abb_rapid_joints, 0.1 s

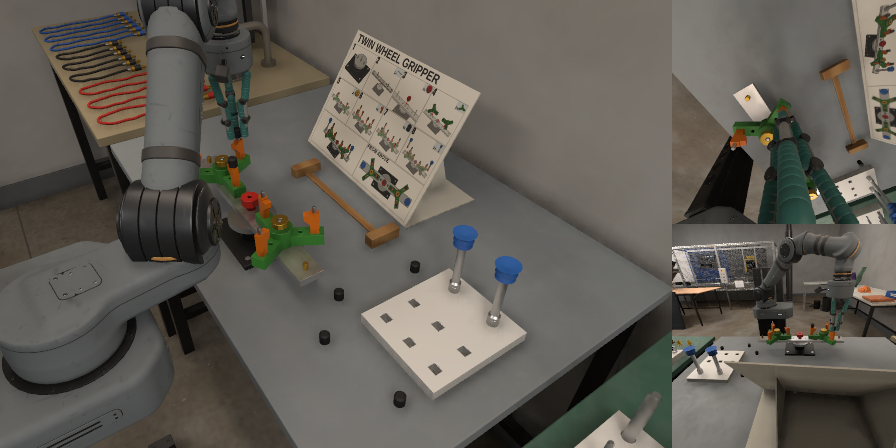R joints -7 -49 39 64 -27 91 -75, 465 387 1011, 1 1 -100, 97 25 1, 17. Torso joints 743. Base. Camera 108 -519 1523, 43 65 -63, 83 -56 0
MoveAbsJ [-6.7,-49.5,38.6,64.1,-27.4,91.4,-75.5], vmax, fine, tool0;
g_MoveTo 16.6;
Set_torso [742.8];
Set_base [0.0,0.0,0.0];

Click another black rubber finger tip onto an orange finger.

MoveAbsJ [-6.3,-49.9,39.1,64.6,-26.9,90.3,-75.0], vmax, fine, tool0;
g_MoveTo 7.6;
Set_base [0.0,0.1,0.0];
